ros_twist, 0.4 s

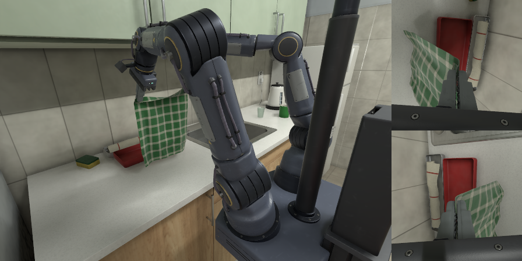R 534 24 345, 53 -10 -84, -85 -11 -52, 2. L 523 252 344, 53 3 -85, 85 4 53, 2. Base. Camera -188 544 480, 73 -58 -36, -63 -77 -4

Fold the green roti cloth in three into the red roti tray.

right_twist: {linear: {x: 0.169, y: 0.008, z: 0.012}, angular: {x: 0.07, y: -0.37, z: 0.06}}
right_gripper: {position: 0.000}
left_twist: {linear: {x: 0.170, y: 0.007, z: 0.006}, angular: {x: 0.02, y: -0.36, z: -0.02}}
left_gripper: {position: 0.001}
cmd_vel: {linear: {x: 0.000, y: 0.000}, angular: {z: 0.000}}
